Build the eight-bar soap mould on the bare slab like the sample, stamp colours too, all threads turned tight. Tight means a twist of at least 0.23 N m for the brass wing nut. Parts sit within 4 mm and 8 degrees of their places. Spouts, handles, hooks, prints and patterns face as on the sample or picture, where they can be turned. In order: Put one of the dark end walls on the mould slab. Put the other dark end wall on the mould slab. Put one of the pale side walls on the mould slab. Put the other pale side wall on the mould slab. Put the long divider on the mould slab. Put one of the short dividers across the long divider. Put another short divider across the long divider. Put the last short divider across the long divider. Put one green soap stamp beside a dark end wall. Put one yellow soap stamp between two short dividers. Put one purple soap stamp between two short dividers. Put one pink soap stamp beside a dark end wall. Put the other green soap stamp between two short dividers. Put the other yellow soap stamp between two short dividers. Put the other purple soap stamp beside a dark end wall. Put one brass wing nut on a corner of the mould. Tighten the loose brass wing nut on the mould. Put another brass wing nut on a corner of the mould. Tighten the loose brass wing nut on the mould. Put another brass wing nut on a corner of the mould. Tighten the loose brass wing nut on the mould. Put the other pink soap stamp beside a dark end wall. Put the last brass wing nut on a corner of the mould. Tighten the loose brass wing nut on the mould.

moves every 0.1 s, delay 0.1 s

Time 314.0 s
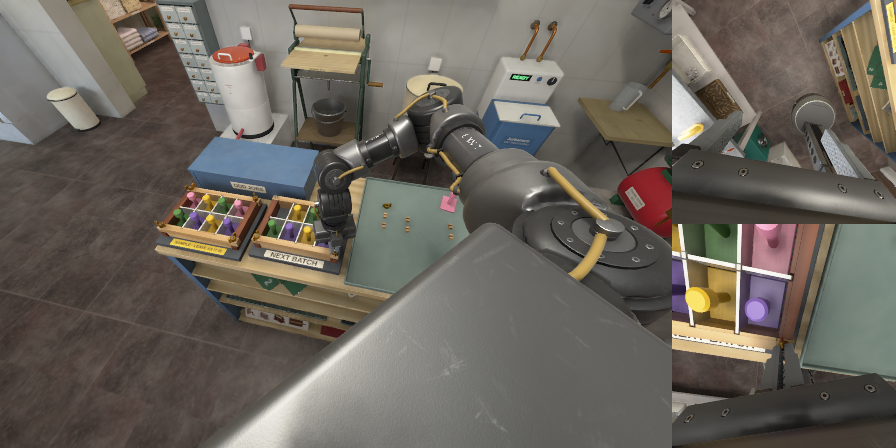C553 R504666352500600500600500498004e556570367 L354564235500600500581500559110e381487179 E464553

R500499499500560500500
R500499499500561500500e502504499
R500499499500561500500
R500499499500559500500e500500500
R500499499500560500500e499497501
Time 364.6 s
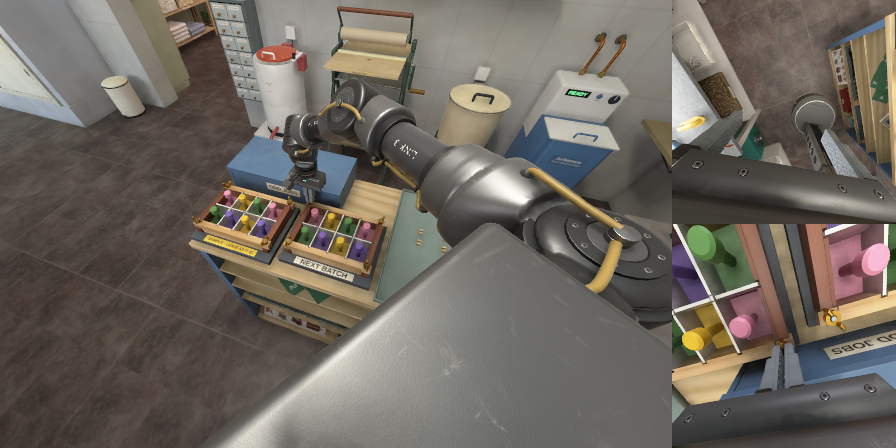C553 R482666404500600499409500542004e517562361 L354565236500600500581500559110e381487179 E464553

R500500500500557500500
R500500500500560500500
R500500500500559500500
R500500500500559500500e497515496
R500500500500559500500
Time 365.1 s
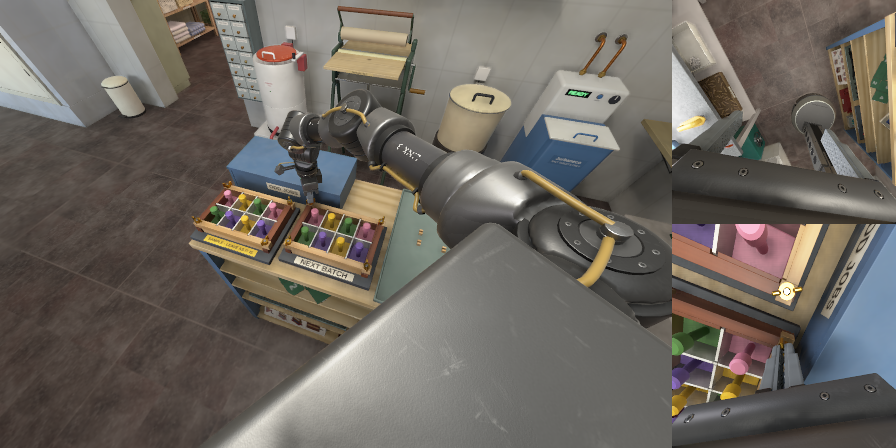C553 R482666404500600500495500600004e517569360 L354565236500600500581500559110e381487179 E464553

R500500499500559500500
R500500499500559500500
R500499499500559500500
R501500499499559500500
R500500498499559500500e492506494
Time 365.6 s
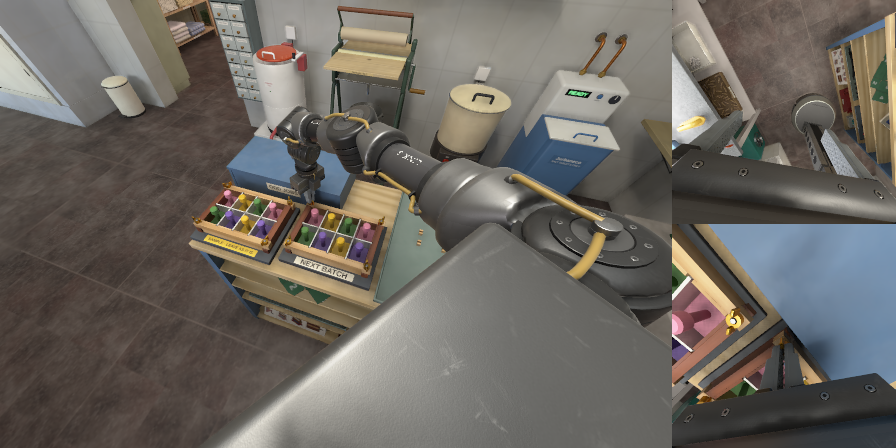C553 R482667404500600500584500555004e514574357 L354565236500600500581500559110e381487179 E464553

R500499498499559499500e495501496
R500499498499559499500
R500499498499559500500e498501499
R500499498500560500500e501500500
R500499498500559500500e502499502
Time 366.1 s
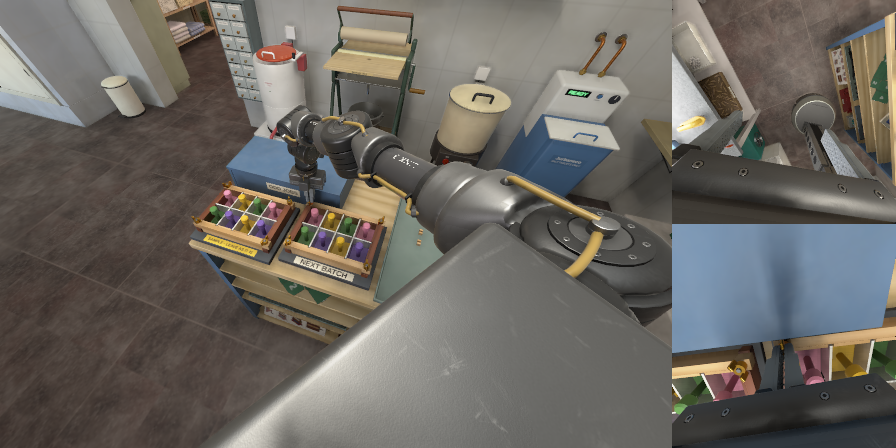C553 R482666404500600500590500457004e513575356 L354565236500600500581500559110e381487179 E464553

R500499498499560500500e500499500
R499499498499559500500e500499500
R499499498500560500500e500501500
R499499498500559500500e500501501
R499499499499558500500e500498500
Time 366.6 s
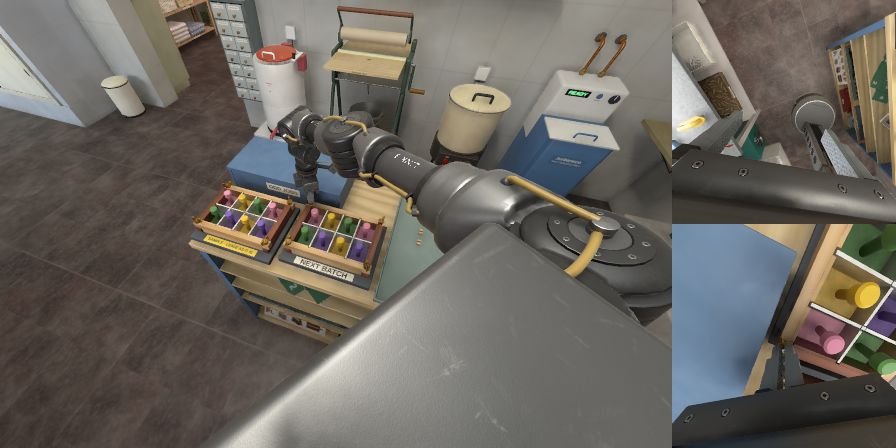C553 R482667404500600500518500402004e513575356 L354565236500600500581500559110e381487179 E464553

R499499499499559500500e500498500
R499499499500560500500e500500501
R499499499500560499500e499499500
R499499499500560500500e500500501
R499499500500559500500e500500500
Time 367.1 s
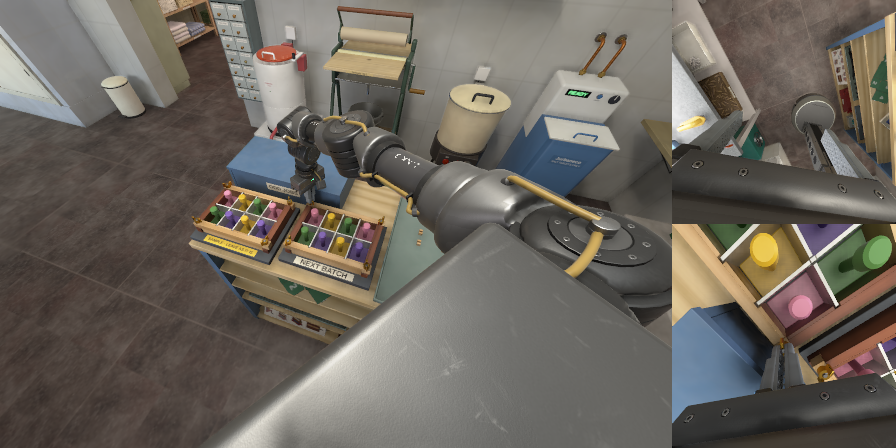C553 R482667404500600500419500441004e513575357 L354565236500600500581500559110e381487179 E464553

R499499500500556500500e499500500
R499499500500536500500
R500499500500516500500
hold
hold
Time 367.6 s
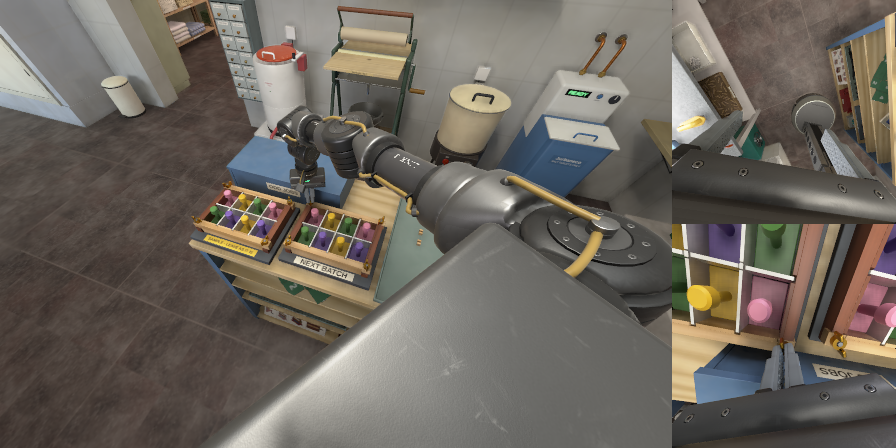C553 R482666404500600500400500491004e513575356 L354565236500600500581500559110e381487179 E464553

hold
R500499500500500500520
hold
hold
R500499500
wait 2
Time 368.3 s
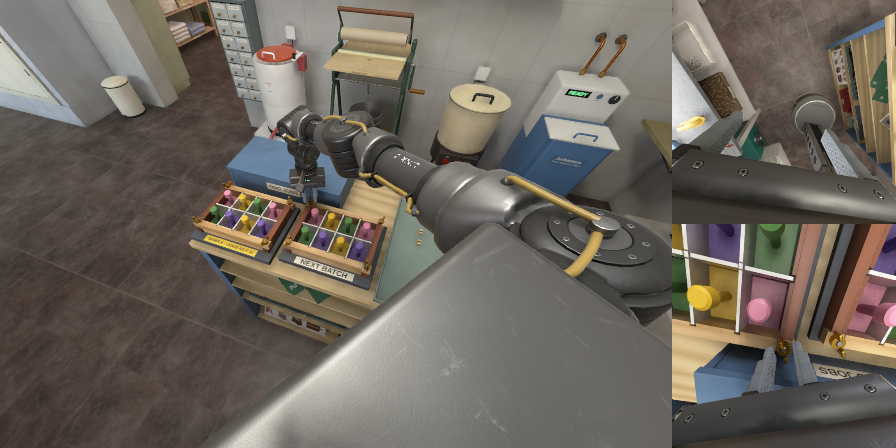C553 R482666404500600500400500492024e513575356 L354565236500600500581500559110e381487179 E464553

R500498500
R500494500
R500492500
R500493500
R500496500500487501500
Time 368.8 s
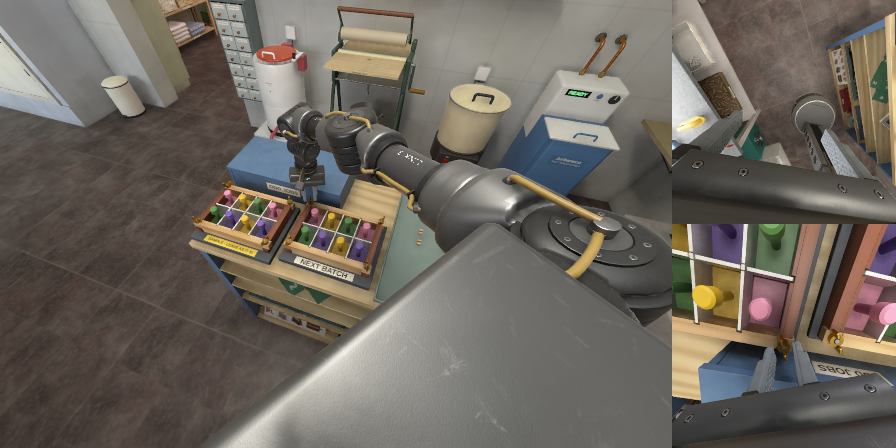C553 R482664404500600500400500492024e515573357 L354565236500600500581500559110e381487179 E464553

R500498500500465501500
R500499500500448500500
R500500500500441500500
R500500499500439500500
R500500500500440500500e504486504
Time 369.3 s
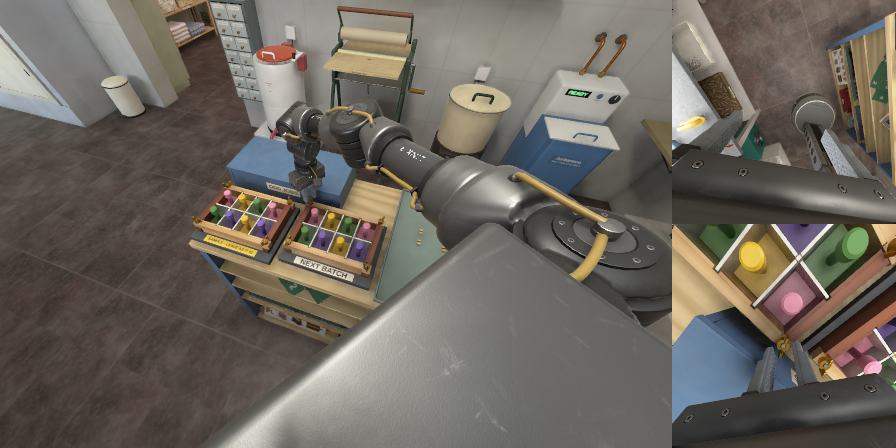C553 R482663404500600499439499421024e518570360 L354565236500600500581500559110e381487179 E464553

R500500500500441500500
R501500500500441500500
R500500499500440500500e502493501
R500500500500440500500e500498500
R500500501500440501500e500500501
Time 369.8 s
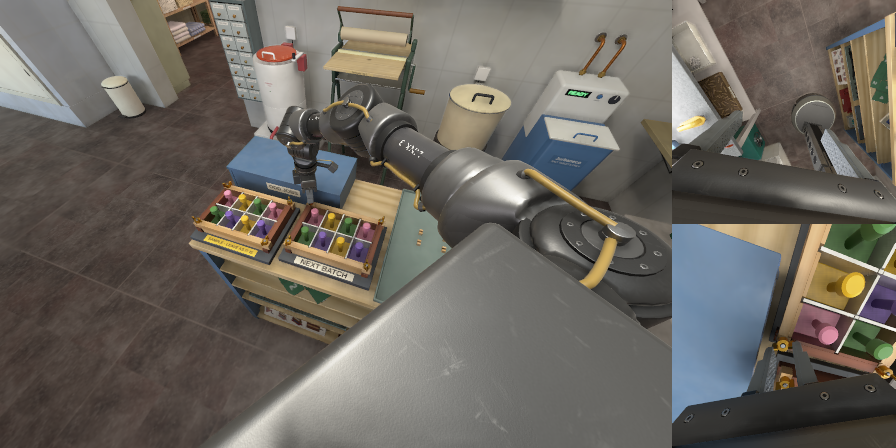C553 R482664403500600499538499407024e518565361 L354565236500600500581500559110e381487179 E464553

R500500501500441501500e502500500
R501499500500441500500e501500500
R501500499500440500500e500500500
R500500500500440500500e499500499
R499500500500440500500e499500499
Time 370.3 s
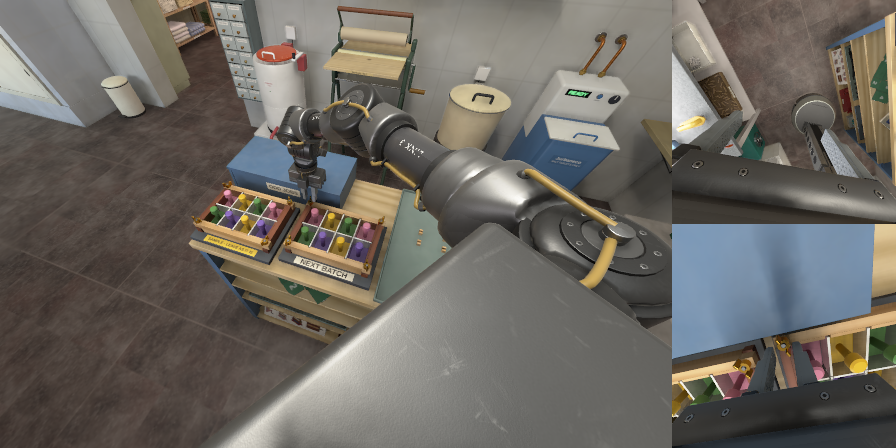C553 R482664404500600499597500476024e518565361 L354565236500600500581500559110e381487179 E464553

R500500500500440500500e501499499
R500500500500440501500e502499501
R500499500500441501500e502500501
R500500500500441500500e500501499
R501500500500440500500e500500500
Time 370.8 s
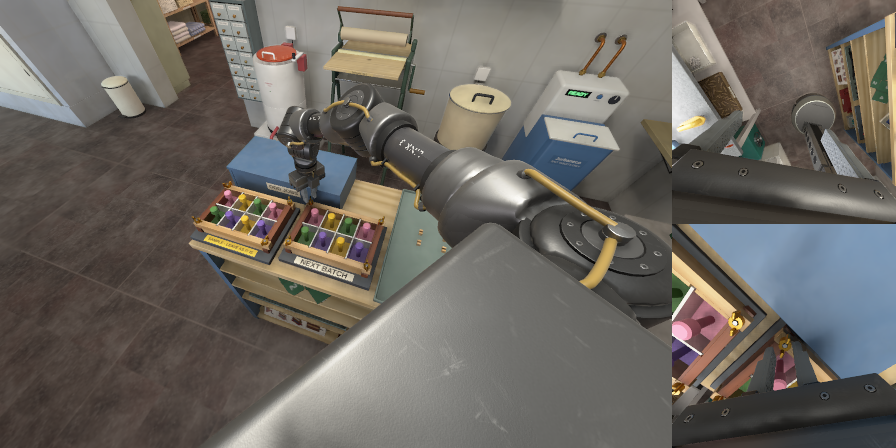C553 R482664403500600499570500571024e518565361 L354565236500600500581500559110e381487179 E464553

R500500500500440500500e501499499
R500500500500439501500e501501501
R500500500500440501500
R501500500500441500500e500499500
R500500500500440500500
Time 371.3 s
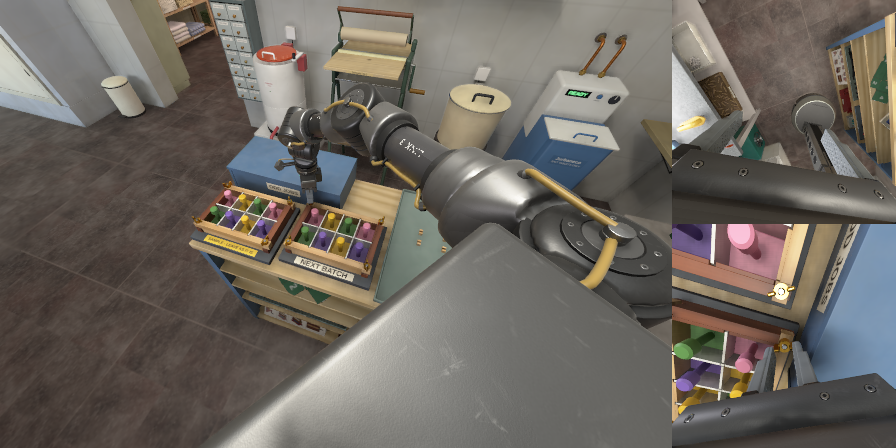C553 R482664404500600500464500593024e519564361 L354565236500600500581500559110e381487179 E464553

R500500500500440500500
R500500500500440500500
R500500499500452500500
R500501499500475500500
R500504500
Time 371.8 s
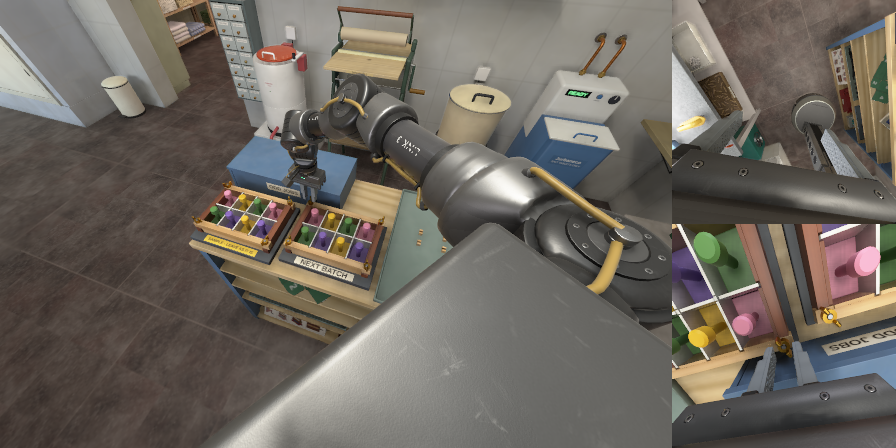C553 R482664404500600500406500534024e518561361 L354565236500600500581500559110e381487179 E464553

R500508500
R500509500
hold
hold
hold
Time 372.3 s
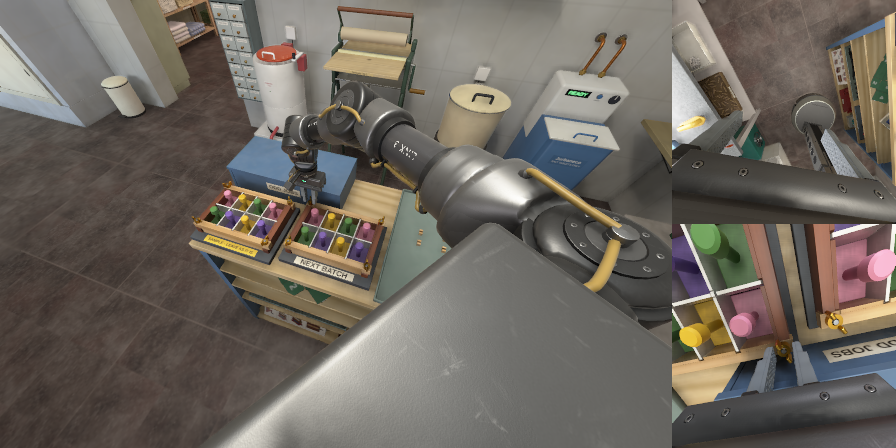C553 R482667404500600500406500534024e517563361 L354565236500600500581500559110e381487179 E464553

hold
hold
R500500500500500500476
hold
hold
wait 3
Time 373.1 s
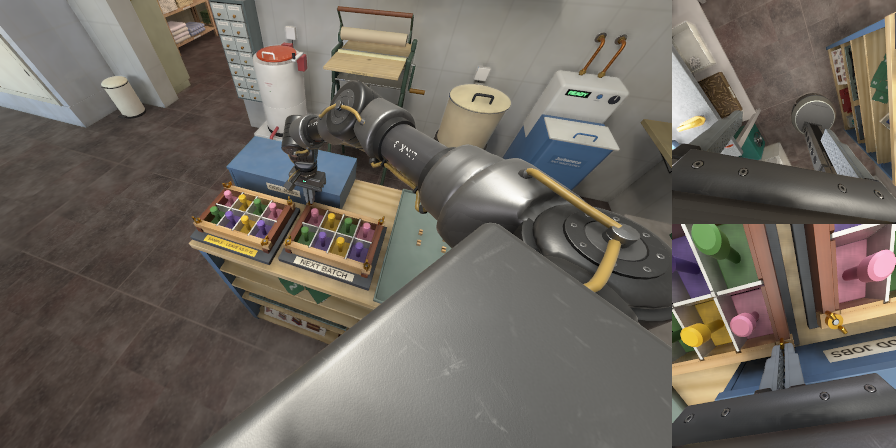C553 R482667404500600500406500534004e517563361 L354565236500600500581500559110e381487179 E464553

R500500501500503501500
R500500501500521500500
R500500501500542500500
R500500501500554500500
R500500500500557500500
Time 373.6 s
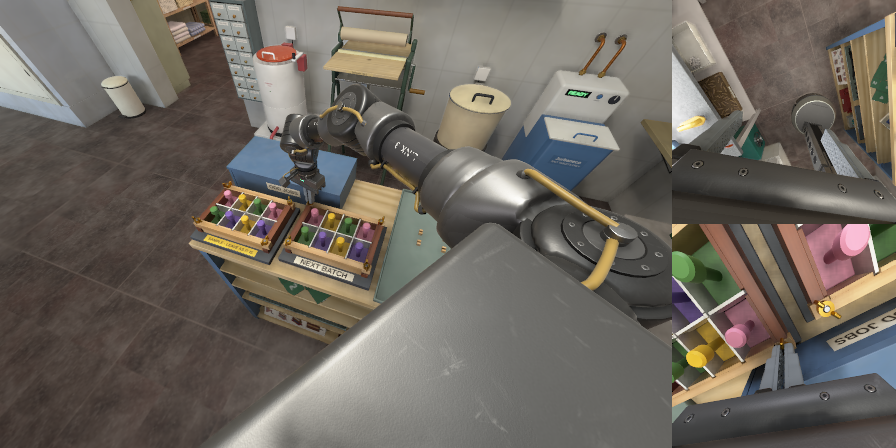C553 R482667404500600499432500573004e517566360 L354565236500600500581500559110e381487179 E464553

R500500500500557500500
R501500500500557500500
R501500500500556500500
R501500500500556500500
R501500499500557500500
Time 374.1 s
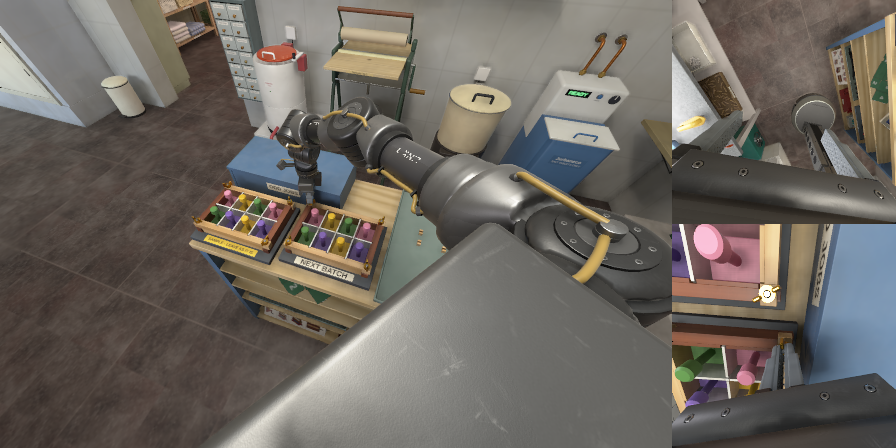C553 R482667404500600500524500597004e517571359 L354565236500600500581500559110e381487179 E464553

R501500499500556500500
R501500499499557500500
R501500498499556500500
R500500498500556499500e493504495
R500500498500556499500e498500499
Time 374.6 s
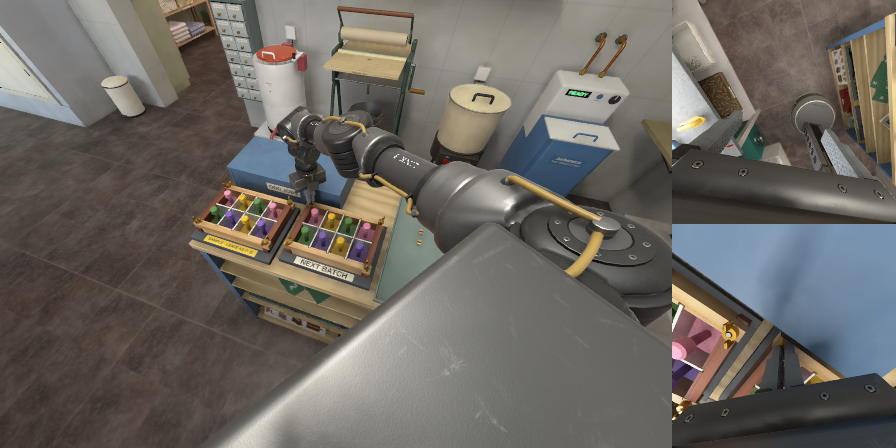C553 R482667404500600500594500534004e513575356 L354565236500600500581500559110e381487179 E464553

R500500498499557500500
R500500498499556500500e498500498
R500500498500556500500
R500500498500552500500e502501502
R500500498500536500500e498502500
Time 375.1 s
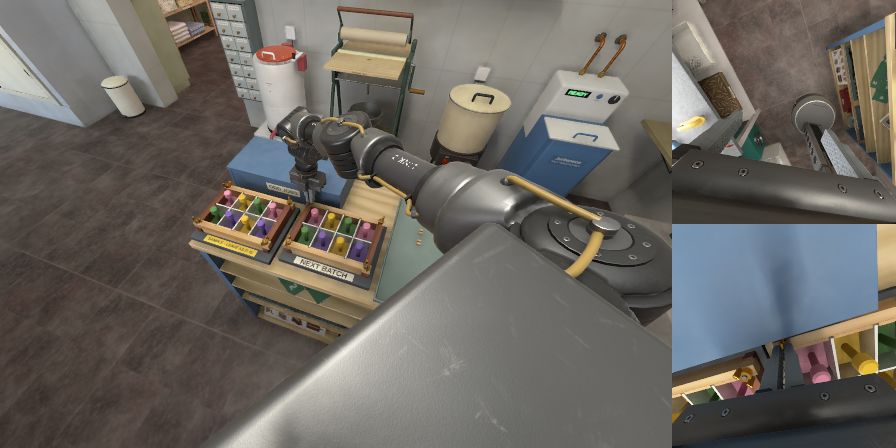C553 R482667404500600500587500450004e513575356 L354565236500600500581500559110e381487179 E464553

Re498501500
Re498501499
R499500498499503500500e498499499
Re499499500
hold
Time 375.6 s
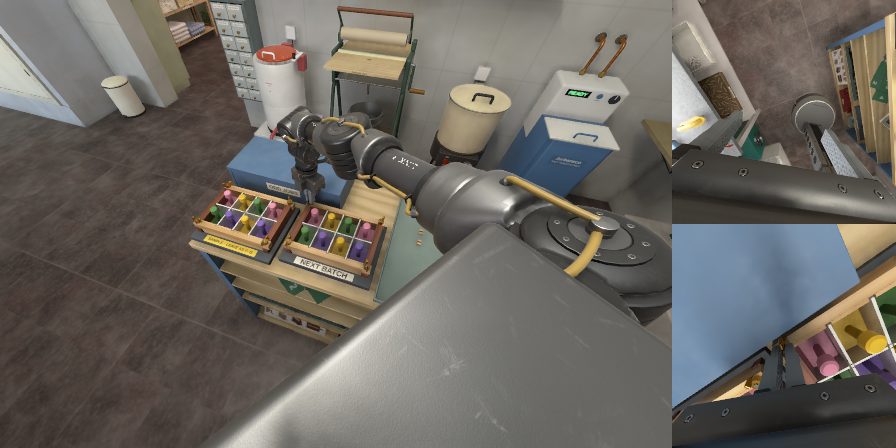C553 R482667404500600500574500433006e512575356 L354565236500600500581500559110e381487179 E464553

hold
R499500498500502500510
hold
hold
hold
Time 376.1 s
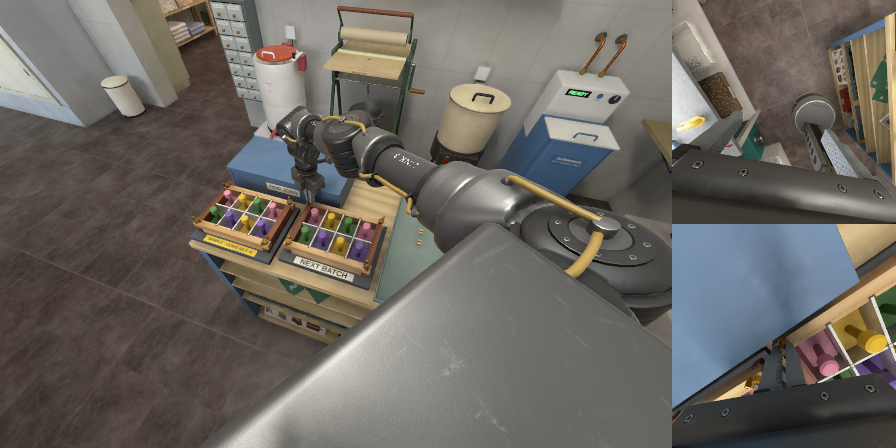C553 R482667403500600500574499432016e513575356 L354564236500600500581500559110e381487179 E464553

hold
hold
hold
hold
hold
R500487500
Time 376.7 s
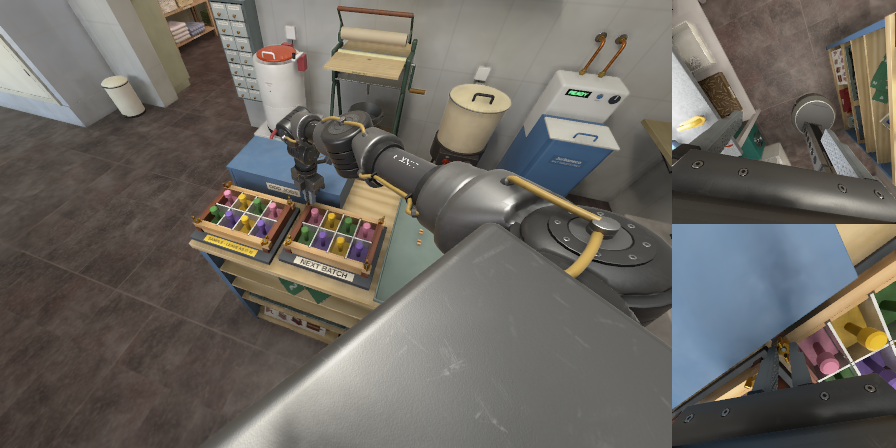C553 R482667404500600500573499432016e513575356 L354564236500600500581500559110e381487179 E464553

R500473500
R503457500e532465521
R508451496e536457522
R522457487e552461522
R535470479e564470517
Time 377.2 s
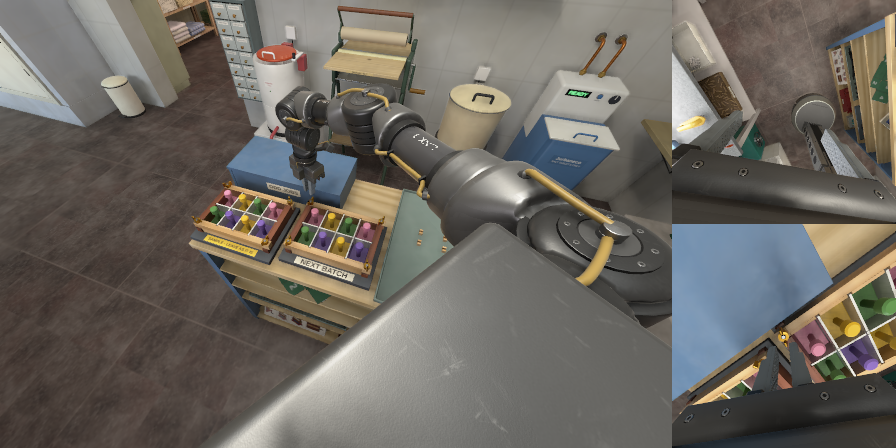C553 R483652403500600500573500432016e524563364 L354565236500600500581500559110e381487179 E464553

R546483473e567475514
R551493470e563475508
R551499469e559483503
R549501469e556491500
R538501476
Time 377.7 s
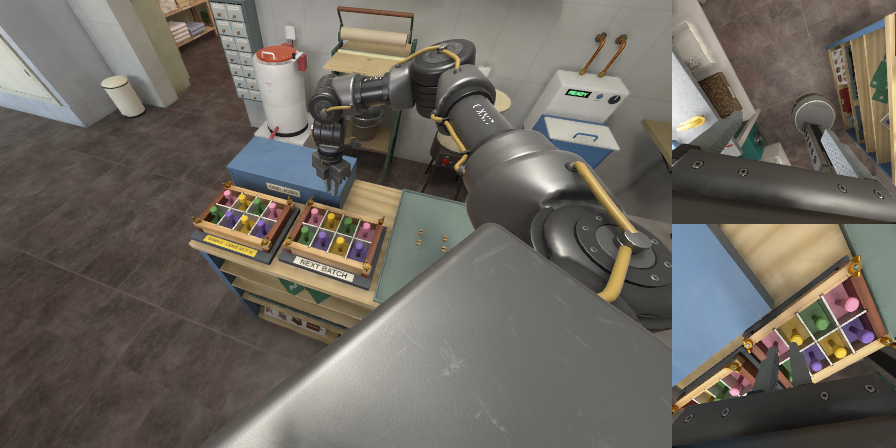C553 R507643389500600500573500432016e561549369 L354564236500600500581500559110e380487179 E464553

R526500484
R513501492
hold
hold
R500500500500500500500
